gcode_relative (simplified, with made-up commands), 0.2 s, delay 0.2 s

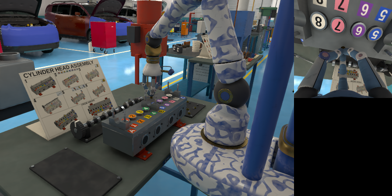R 437 -105 151, 1 -1 -100, 31 95 0, 0, tips 0 -5 147, 5 4 147, -7 4 146. Base. Camera -86 712 507, 52 -77 -37, -82 -57 2

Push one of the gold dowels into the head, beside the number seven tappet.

G91 G1 X0.0 Y0.1 Z21.1 A0.0 B0.0 C0.0 S48.2
